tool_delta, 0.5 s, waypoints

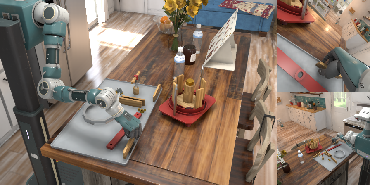R -41 868 940, 0 100 1, 95 0 -32, 12, tips 15 28 125, 15 66 126, 7 44 74, -10 40 66, -21 39 59. Base. Camera 904, -1 56 83, 100 2 0

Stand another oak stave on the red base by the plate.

R500500500500500500490t500506500i501491500m500500500r500500499l500500499 B500500500
